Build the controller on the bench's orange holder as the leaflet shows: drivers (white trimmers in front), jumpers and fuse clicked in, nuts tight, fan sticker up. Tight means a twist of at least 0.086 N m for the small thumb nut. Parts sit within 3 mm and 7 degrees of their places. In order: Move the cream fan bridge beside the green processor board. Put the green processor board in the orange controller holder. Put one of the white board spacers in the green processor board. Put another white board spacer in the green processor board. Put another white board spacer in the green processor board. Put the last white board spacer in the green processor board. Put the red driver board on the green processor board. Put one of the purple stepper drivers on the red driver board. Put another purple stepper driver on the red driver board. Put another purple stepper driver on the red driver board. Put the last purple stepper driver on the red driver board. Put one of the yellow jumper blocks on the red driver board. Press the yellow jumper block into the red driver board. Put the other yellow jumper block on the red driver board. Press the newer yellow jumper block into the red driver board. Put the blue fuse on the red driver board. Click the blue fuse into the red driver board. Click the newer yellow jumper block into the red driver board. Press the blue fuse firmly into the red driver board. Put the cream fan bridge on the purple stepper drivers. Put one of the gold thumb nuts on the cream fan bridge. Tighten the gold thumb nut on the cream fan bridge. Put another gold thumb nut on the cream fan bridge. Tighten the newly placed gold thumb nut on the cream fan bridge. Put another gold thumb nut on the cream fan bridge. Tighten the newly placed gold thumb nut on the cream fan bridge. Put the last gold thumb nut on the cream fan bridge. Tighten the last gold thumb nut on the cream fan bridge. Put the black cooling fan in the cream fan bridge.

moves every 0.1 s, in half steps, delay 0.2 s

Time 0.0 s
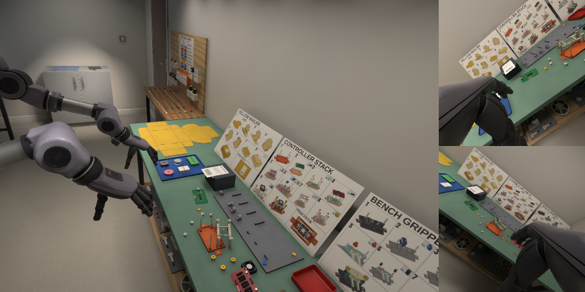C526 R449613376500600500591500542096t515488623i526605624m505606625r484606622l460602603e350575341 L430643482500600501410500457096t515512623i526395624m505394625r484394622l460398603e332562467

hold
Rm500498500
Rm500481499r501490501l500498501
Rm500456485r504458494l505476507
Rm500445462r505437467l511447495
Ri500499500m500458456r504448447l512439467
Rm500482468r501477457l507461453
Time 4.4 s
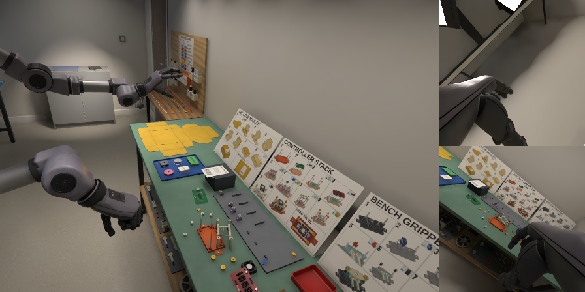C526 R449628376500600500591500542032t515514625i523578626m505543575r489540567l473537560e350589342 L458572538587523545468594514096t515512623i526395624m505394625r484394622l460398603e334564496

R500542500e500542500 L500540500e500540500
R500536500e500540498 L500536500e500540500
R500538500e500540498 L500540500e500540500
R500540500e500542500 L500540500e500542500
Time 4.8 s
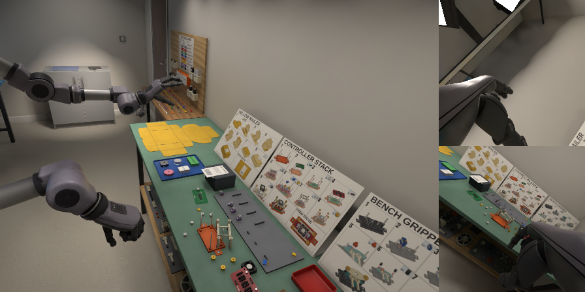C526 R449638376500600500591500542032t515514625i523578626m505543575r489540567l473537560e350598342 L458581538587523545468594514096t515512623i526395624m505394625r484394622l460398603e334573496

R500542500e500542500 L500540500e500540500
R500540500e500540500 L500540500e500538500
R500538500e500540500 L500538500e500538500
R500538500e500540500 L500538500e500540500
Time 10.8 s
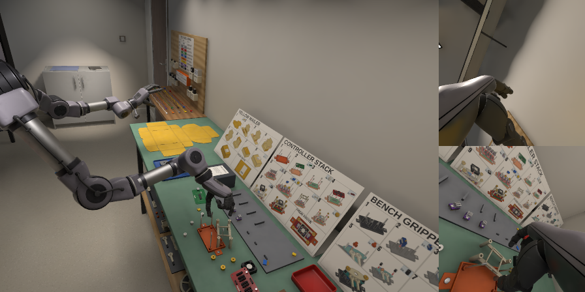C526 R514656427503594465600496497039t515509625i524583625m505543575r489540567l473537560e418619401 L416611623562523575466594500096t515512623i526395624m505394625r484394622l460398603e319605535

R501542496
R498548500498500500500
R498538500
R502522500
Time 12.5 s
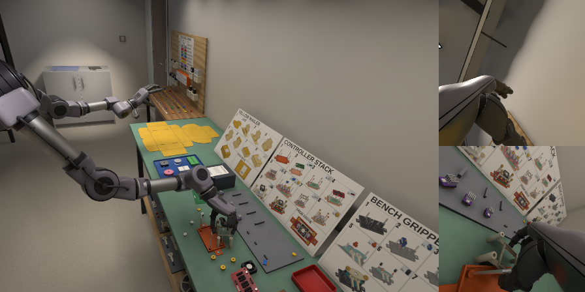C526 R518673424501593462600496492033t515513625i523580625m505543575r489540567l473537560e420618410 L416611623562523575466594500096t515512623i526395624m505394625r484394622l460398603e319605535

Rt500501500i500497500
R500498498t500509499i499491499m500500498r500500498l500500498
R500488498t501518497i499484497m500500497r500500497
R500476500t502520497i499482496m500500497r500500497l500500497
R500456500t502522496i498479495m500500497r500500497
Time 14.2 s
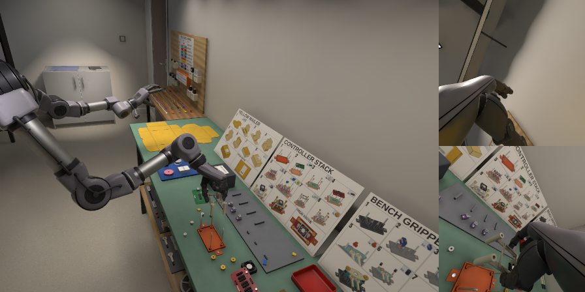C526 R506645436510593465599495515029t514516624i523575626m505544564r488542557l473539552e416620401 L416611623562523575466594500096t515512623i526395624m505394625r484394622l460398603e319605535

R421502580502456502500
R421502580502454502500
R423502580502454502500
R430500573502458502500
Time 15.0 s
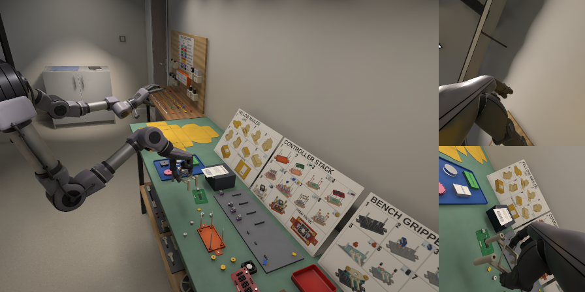C526 R476645469528594479571494570029t514516624i523575626m505544563r488542556l472539551e390631413 L416611623562523575466594500096t515512623i526395624m505394625r484394622l460398603e319605535

R497558504
R498570500
R500574500
R500570500
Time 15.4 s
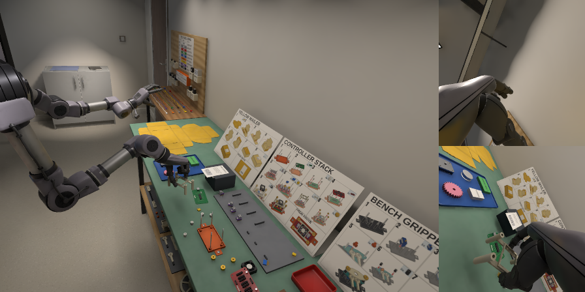C526 R473655472529594482566494575030t516515624i523575625m505545562r488543555l472540550e385633414 L416611623562523575466594500096t515512623i526395624m505394625r484394622l460398603e319605535

R500560500
R500540500
R500526500
R500512500
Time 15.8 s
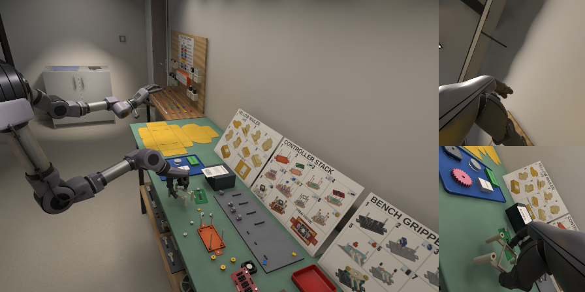C526 R473669472529594482566494575030t516515624i523575625m505545562r488543555l472540550e382633412 L416611623562523575466594500096t515512623i526395624m505394625r484394622l460398603e319605535

hold
hold
hold
R502506500498500500500
R504512501
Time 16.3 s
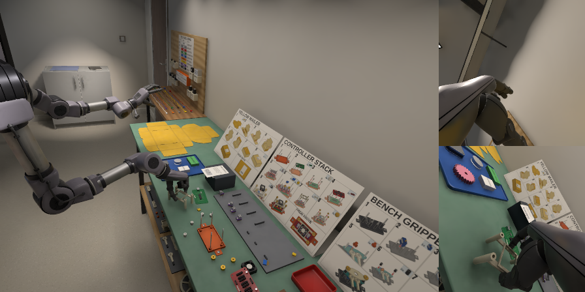C526 R473672472529594482566494575030t516515624i523575625m505545562r488543555l472540550e382633412 L416611623562523575466594500096t515512623i526395624m505394625r484394622l460398603e319605535

R502512502498498500500
R500508500t502516498i499484497
R500504500t500505499i499494499
Rt500499500i500501500
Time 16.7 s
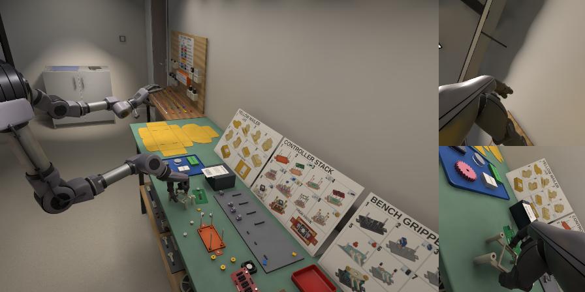C526 R473674472529594481566495575030t516515624i523575625m505545562r488543555l472540550e382633412 L416611623562523575466594500096t515512623i526395624m505394625r484394622l460398603e319605535

hold
Ri500501500
Rt501500500i500501500
Rt500498500i500503500
Rt500494500i500507500m500499503r500499503l500499503
Rm500498507r500497506l501498505
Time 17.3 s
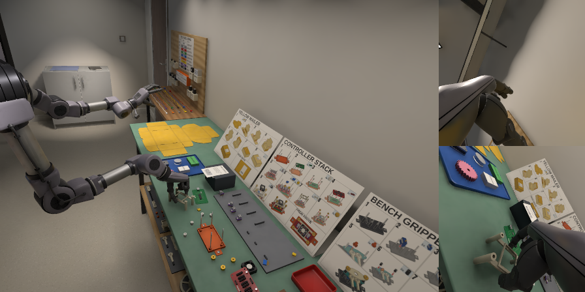C526 R473674472529594481566495575033t516513624i523578626m505545562r488543555l472540550e382633412 L416611623562523575466594500096t515512623i526395624m505394625r484394622l460398603e319605535

Rt500498500i500503500m500499508r500498507l501497506
Rm500499507r500498506l500499505
Rm500500505r500500505l500500504
Rr500500503
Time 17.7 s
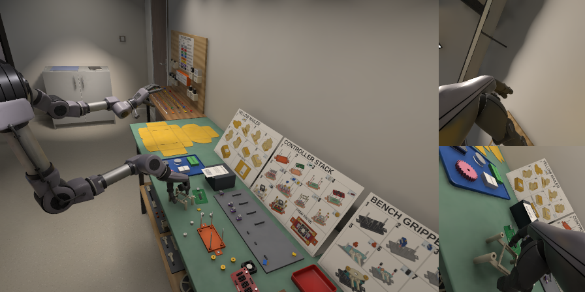C526 R473674472529594481566495575040t515508624i524584626m505543570r489540562l473538556e382633412 L416611623562523575466594500096t515512623i526395624m505394625r484394622l460398603e319605535

hold
Rm500500501
hold
R500494500
R500486500
R500474500
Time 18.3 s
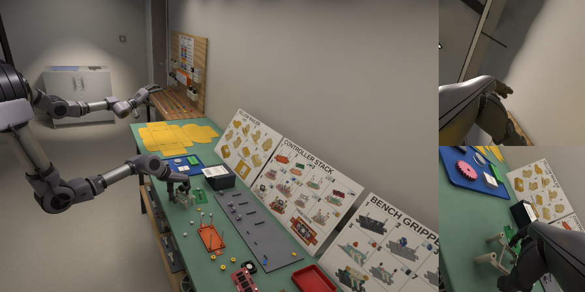C526 R473674472529594481566495575039t515509624i524583626m505543574r489540566l473538559e382633412 L416611623562523575466594500096t515512623i526395624m505394625r484394622l460398603e319605535

R500466500
R500472500
R500482500
R500490500
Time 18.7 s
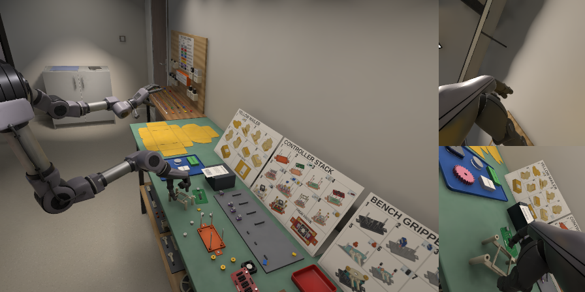C526 R473669472529594481566495575039t515509624i524583626m505543574r489540566l473538559e382633412 L416611623562523575466594500096t515512623i526395624m505394625r484394622l460398603e319605535

hold
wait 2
Rt499498500i500503500
Rt500491501i501510501
Rt500484500i502517500
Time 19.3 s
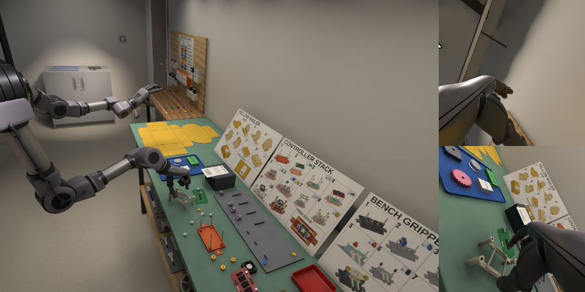C526 R473666472529594481566495575039t515509624i524583626m505543574r489540566l473538559e383633412 L416611623562523575466594500096t515512623i526395624m505394625r484394622l460398603e319605535

Rt500482498i501517499
Rt500487498i501511498
hold
hold
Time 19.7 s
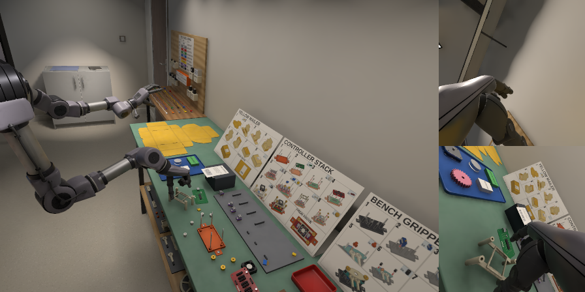C526 R473666472529594481566495575065t515492624i526602625m505543574r489540566l473538559e383633412 L416611623562523575466594500096t515512623i526395624m505394625r484394622l460398603e319605535

hold
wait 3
R502500502500504502500t500508501i499494501
R506500503502506504500t500512501i499490501
R511498507504510503500t500513501i499488501
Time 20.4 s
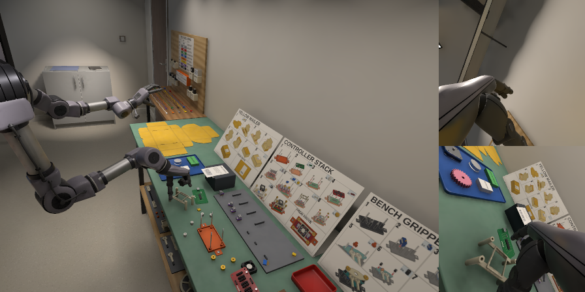C526 R473667472529594481566495575071t515488623i526604625m505543574r489540566l473538559e383633412 L416611623562523575466594500096t515512623i526395624m505394625r484394622l460398603e319605535

R515498508507516505500t500511497i499489498
R520500514509522507500t500511492i499490493
R526500515509526509500t500511488i499490489
R530500518511532509500t500511487i499491486
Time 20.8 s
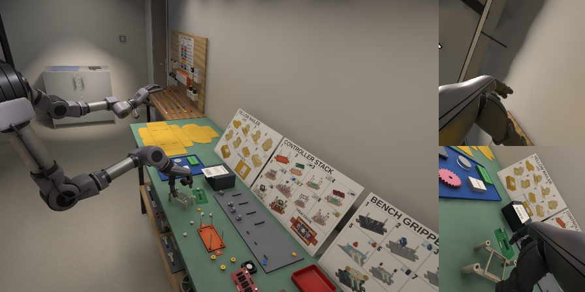C526 R476667474523596482573495568047t515504623i524589625m505543574r489540566l473538559e385633415 L416611623562523575466594500096t515512623i526395624m505394625r484394622l460398603e319605535

R535498520515536508500t500510491i499491490
R535498520517536508500t500510496i499491495
R534498518517536508500t500510499i499490499
R532498518517536506500t500511500i499489500
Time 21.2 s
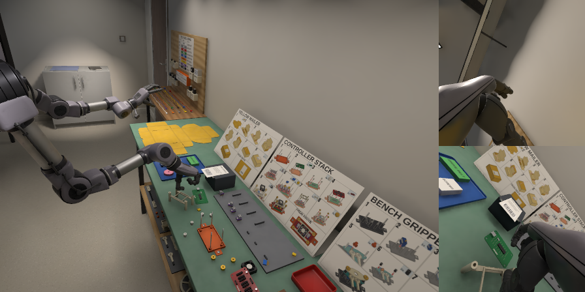C526 R482667478513598487588495548027t515518609i524576610m505543574r489540566l473538559e391630421 L416611623562523575466594500096t515512623i526395624m505394625r484394622l460398603e319605535

R528500519517534504500t500500499i500499500
R524506515514528502500t501502498i500498498m500500498r500500499l500500499
R520512512510522503500t500495500i500498500m500501500r500500501l500500501
R515518508508516501500t500501500i500496500m500500501
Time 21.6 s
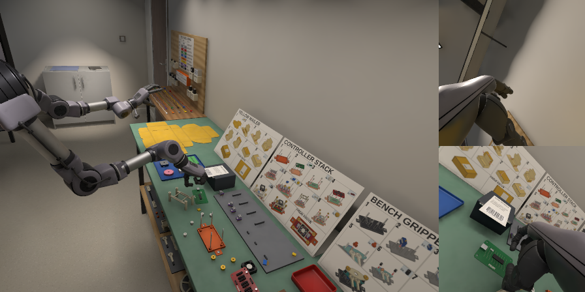C526 R488667482506600497597495523014t515526608i523567610m505543574r489540566l473538559e397627427 L416611623562523575466594500096t515512623i526395624m505394625r484394622l460398603e319605535

R509522505506512499500t500502501i500496501
R504530501
R502532502t500504500
R500530500500500500500t500501499i500498499r500500499
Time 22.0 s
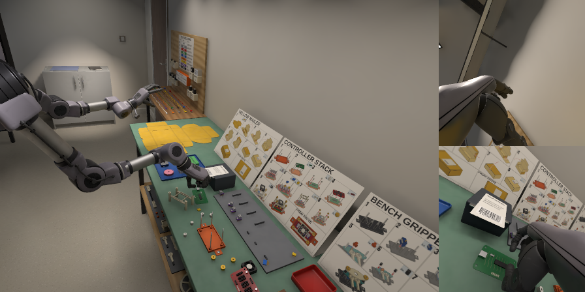C526 R491671484505600502599495511012t516527608i522563609m505543574r489540566l473538560e400625430 L416611623562523575466594500096t515512623i526395624m505394625r484394622l460398603e319605535

R498524500t500505498i499494497m500500497r500500497l500500498
R498516500t500501500i500501500m500501500r500499500l500499500
R500510500t500502500i500499500
Rt500499501i500504502m500500501r500500501
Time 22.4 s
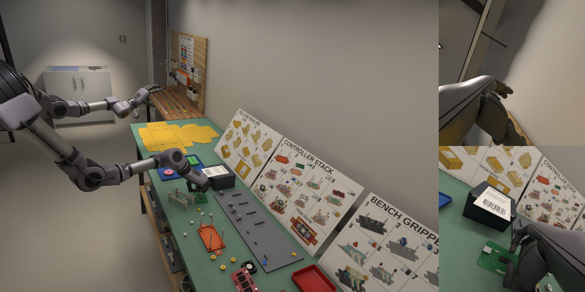C526 R491677484505600502599495511006t516530607i522559608m505543573r489540565l473538559e400625430 L416611623562523575466594500096t515512623i526395624m505394625r484394622l460398603e319605535

hold
Ri500502501
hold
R500502500
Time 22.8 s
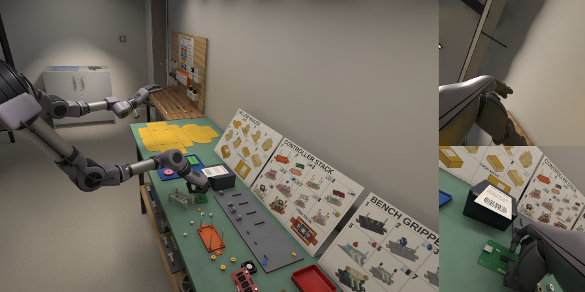C526 R491678484505600502599495511008t516530608i522563610m505543574r489540566l473537560e400625430 L416611623562523575466594500096t515512623i526395624m505394625r484394622l460398603e319605535

R503512508
R504520514
R504522514
R501518508t500503500i500498500
R498514502t500506500i500495500
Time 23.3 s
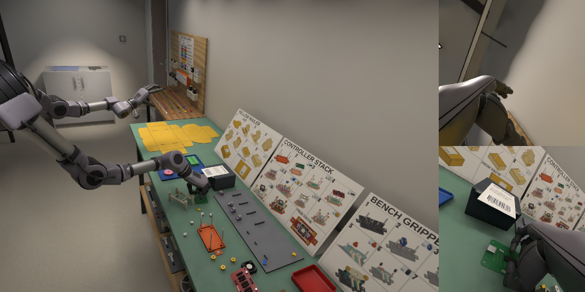C526 R492681486505600502599495511008t516530608i522563610m505543574r489540566l473537560e401624432 L416611623562523575466594500096t515512623i526395624m505394625r484394622l460398603e319605535

R500508502
Ri500495500
Rt500502500i500495500
Ri500495500
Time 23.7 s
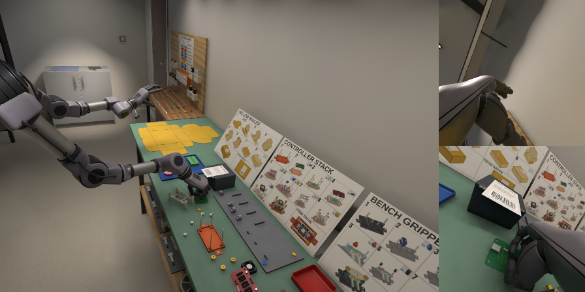C526 R492683487505600502599495511001t516535608i522558610m505543574r489540566l473537560e401623433 L416611623562523575466594500096t515512623i526395624m505394625r484394622l460398603e319605535

Rt500498500i500499499
Rt500501498i500497497m500500499l500501499
Rt501503498m500500497r500500497l500500498
R498502498t501505499i500497499l500500497
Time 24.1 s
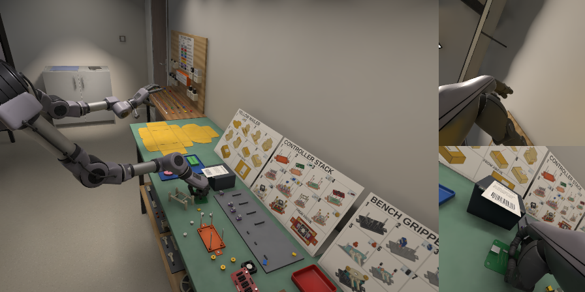C526 R492683487505600502599495511000t516535608i522555610m505543574r489540566l473537560e401623434 L416611623562523575466594500096t515512623i526395624m505394625r484394622l460398603e319605535

R498502498m500500497r500500497
Rt501504499i500496499m500500497r500501497l500500498
Rm500500497l500501498
Rm500500497r500501498
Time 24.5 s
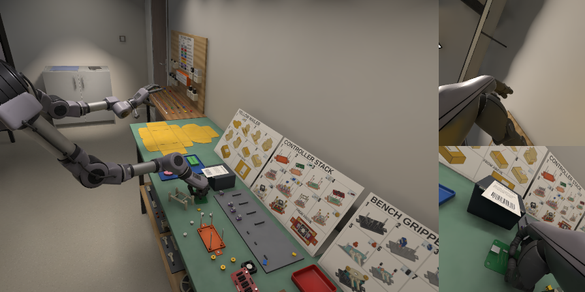C526 R492683487505600502599495511000t516536608i522555609m505544570r489540562l473537557e401623433 L416611623562523575466594500096t515512623i526395624m505394625r484394622l460398603e319605535

hold
Rt501505498i500495498m500501498r500501498l500501498
R498500498
R498494498
R500488498t501507497i500493497m500500498r500500499l500501499
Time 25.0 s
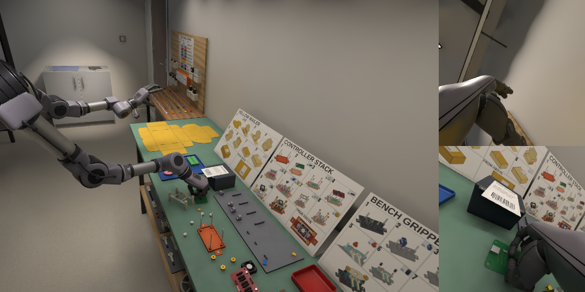C526 R492683487505600502599495511000t516536608i522555610m505544566r488542559l473539554e401623433 L416611623562523575466594500096t515512623i526395624m505394625r484394622l460398603e319605535

R502470500
R502448500t501509496i499492495m500500498r500501498l500501498
R500434498
R501428494
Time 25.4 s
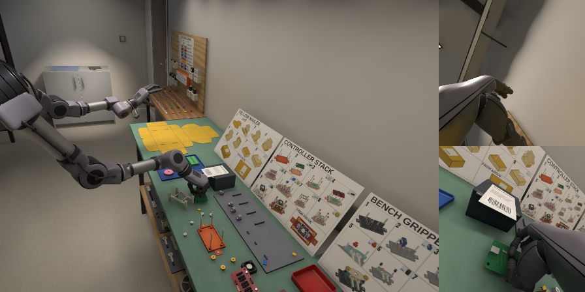C526 R492678486505600502599495511000t516536608i522555610m505544564r488542558l472540553e401624433 L416611623562523575466594500096t515512623i526395624m505394625r484394622l460398603e319605535

R504430481500498500500
R510436463500496500500
R516456436498496500500
R520478415498494502500
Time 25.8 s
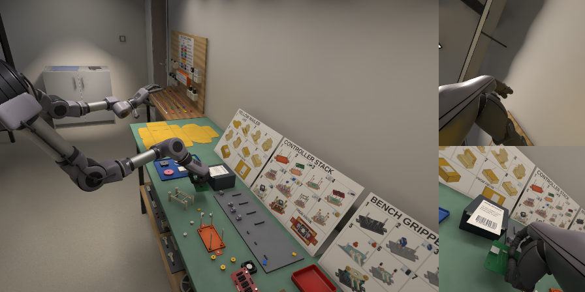C526 R492663484506600503599494512000t515536608i522555610m505544564r488543557l472540551e401625430 L416611624562523575466594500096t515512623i526395624m505394625r484394622l460398603e319605535

R522492403500492502500
R524496396500492500500
R525498392500492500500
R524500396500492500500
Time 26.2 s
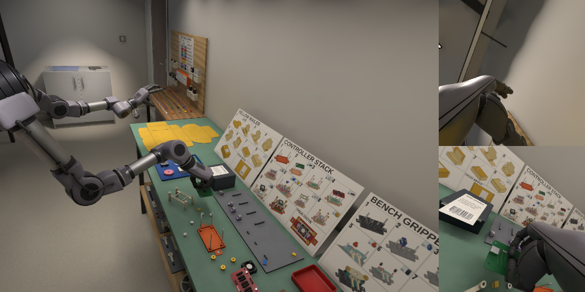C526 R497659465505600502598495517000t515536608i522555610m505544564r488543556l472540551e405626414 L416611624562523575466594500096t515512623i526395624m505394625r484394622l460398603e319605535

R524500396500492500500
R525500394500490500500
R522500403502492500500
R518500417502494500500
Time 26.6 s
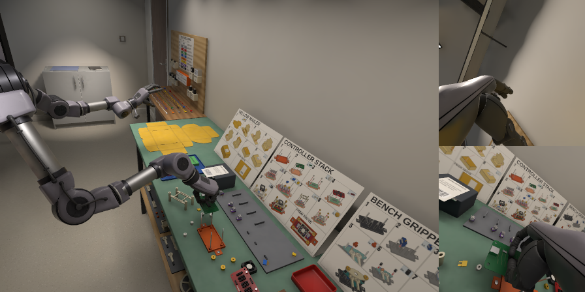C526 R502659442505600502597494523000t515536608i522555610m505544564r488543556l472540551e411622388 L416611624562523575466594500096t515512623i526395624m505394625r484394622l460398603e319605535

R514502436500496502500
R511502458500496502500
R506508479500498500500
R501514492
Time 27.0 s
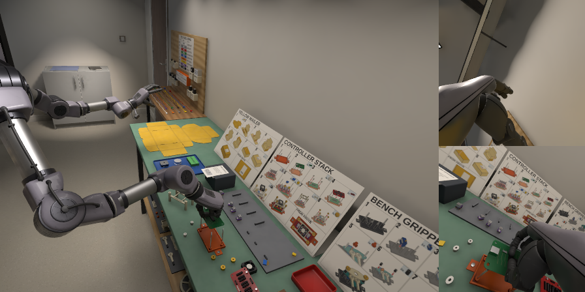C526 R505659426504600503596495528000t515536608i522555610m505544564r488543556l472540551e415610367 L416611623562523575466594500096t515512623i526395624m505394625r484394622l460398603e319605535

R498514500
hold
hold
hold
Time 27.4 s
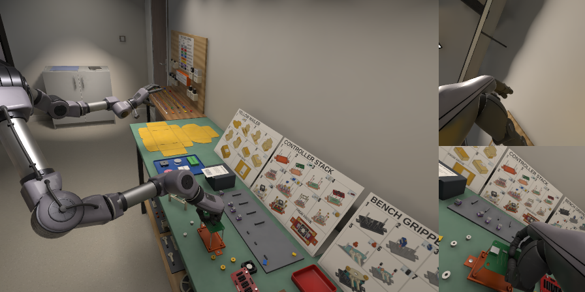C526 R506661424505600503596495528000t515536608i522555610m505544564r488543556l472540551e415609365 L416611624562523575466594500096t515512623i526395624m505394625r484394622l460398603e319605535

hold
hold
hold
R502498500
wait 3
R500502502504502500500
R500504504508506499500
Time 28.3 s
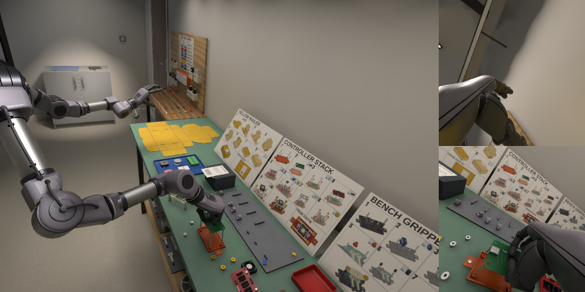C526 R506661424505600503596495528000t515536608i522555610m505544564r488543556l472540551e416609365 L416611623562523575466594500096t515512623i526395624m505394625r484394622l460398603e319605535

R502506502
R502506500
R502504500502500500500
R500504500
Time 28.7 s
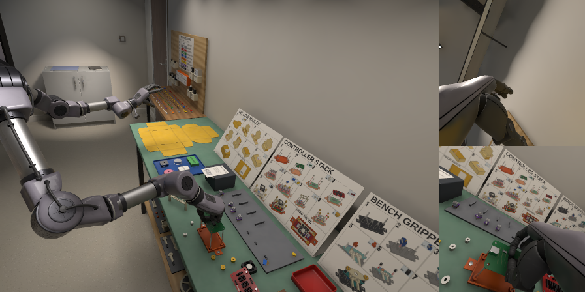C526 R506662425505600506596493526000t515536608i522555610m505544564r488543556l472540551e415609365 L416611623562523575466594500096t515512623i526395624m505394625r484394622l460398603e319605535

R500504500
R500504500
R500502500
hold
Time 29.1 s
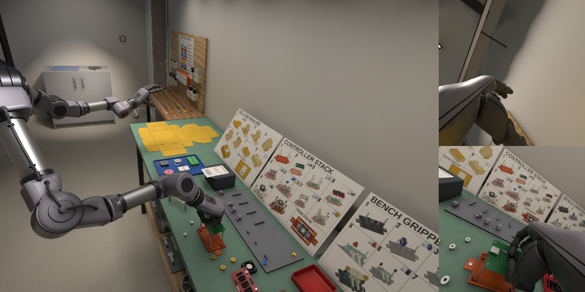C526 R506663425505600507596493525000t515536608i522555610m505544564r488543556l472540551e415610365 L416611623562523575466594500096t515512623i526395624m505394625r484394622l460398603e319605535

hold
R500504500498500500500
R498510500
R498512500498500500500
R500508500
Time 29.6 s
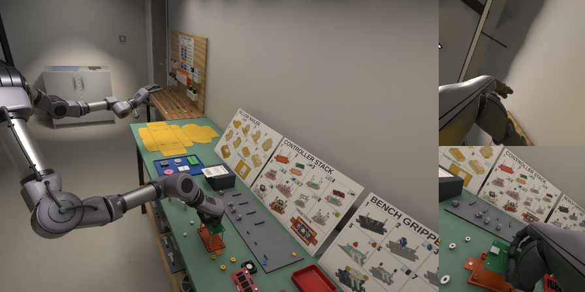C526 R506663425505600507596493525000t515536608i522555610m505544564r488543556l472540551e414610366 L416611623562523575466594500096t515512623i526395624m505394625r484394622l460398603e319605535

R500504500
R500502500
hold
hold
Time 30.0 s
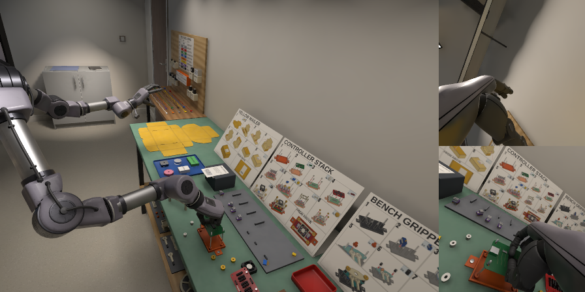C526 R506665425505600506596494526000t515536608i522555610m505544564r488543556l472540551e414612367 L416611623562523575466594500096t515512623i526395624m505394625r484394622l460398603e319605535

R500508500
R500518500
R500530500
R500538500
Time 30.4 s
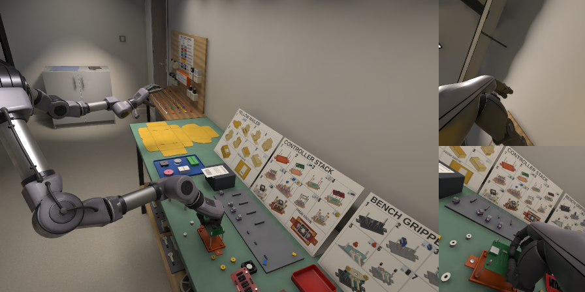C526 R506666425505600506596494526000t515536608i522555610m505544564r488543556l472540551e414612367 L416611623562523575466594500096t515512623i526395624m505394625r484394622l460398603e319605535

R500544500
R500544500
R500534500
R500522500
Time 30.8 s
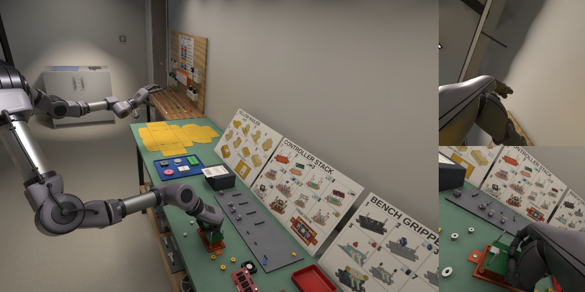C526 R506674425505600506596494526000t515536608i522555610m505544564r488543556l472540551e412616372 L416611623562523575466594500096t515512623i526395624m505394625r484394622l460398603e319605535

R500512500
R500508500t501507497i499494496m500500499r500500499
Rt501502499i500498499r500500499
Rt500499500i500501500m500500501r500500501
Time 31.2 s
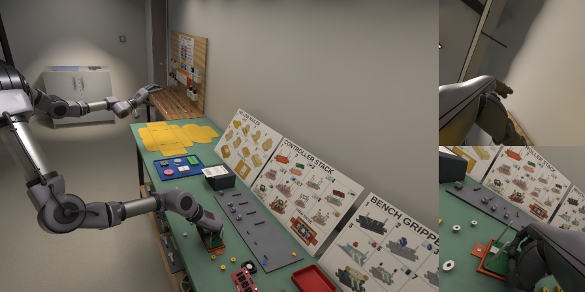C526 R506679425505600506596494526000t515536608i522555610m505544564r488543556l472540551e410618375 L416611623562523575466594500096t515512623i526395624m505394625r484394622l460398603e319605535

Rm500500501r500500501
Rt500498500
R500500500t500498500i500502500
Rt500496500i500504500
Rt500496500i501506500m500499503r500499502l500499502
Rt500498500m500499506r500498505l500498505
